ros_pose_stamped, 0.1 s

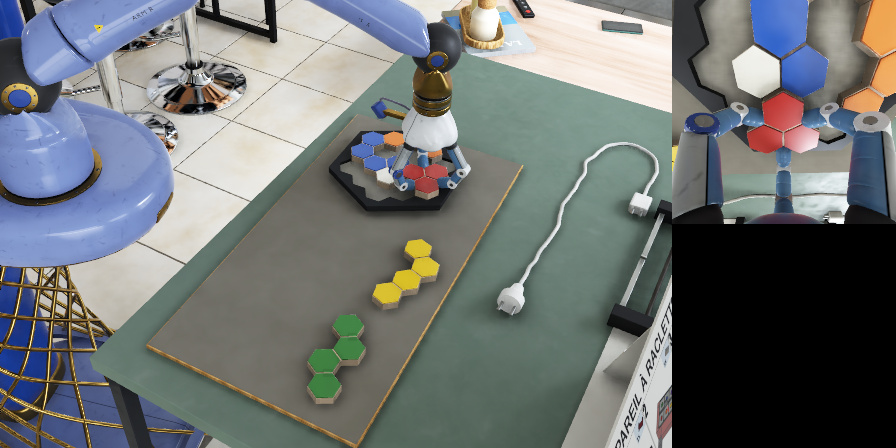R 616 224 28, 2 1 -100, 70 72 2, 43, tips 0 -30 136, 26 14 132, -25 14 133. Base. Camera 728 -795 864, -19 71 -68, 97 26 0
pose: {position: {x: 0.6163, y: 0.2242, z: 0.0283}, orientation: {x: 0.377, y: 0.926, z: 0.007, w: 0.006}}
gripper: {position: 0.0425}
thumb: {thumb_x: 0.0000, thumb_y: -0.0297, thumb_z: 0.1361}
index: {index_x: 0.0261, index_y: 0.0137, index_z: 0.1323}
middle: {middle_x: -0.0250, middle_y: 0.0140, middle_z: 0.1325}
base: {forward: 0.0000, left: 0.0000, turn_left: 0.000}

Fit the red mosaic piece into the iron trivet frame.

pose: {position: {x: 0.6158, y: 0.2235, z: 0.0250}, orientation: {x: 0.377, y: 0.926, z: 0.007, w: 0.006}}
gripper: {position: 0.0278}
thumb: {thumb_x: 0.0000, thumb_y: -0.0147, thumb_z: 0.1291}
index: {index_x: -0.0039, index_y: 0.0057, index_z: 0.1123}
middle: {middle_x: 0.0021, middle_y: 0.0026, middle_z: 0.1134}
base: {forward: 0.0001, left: 0.0002, turn_left: 0.000}
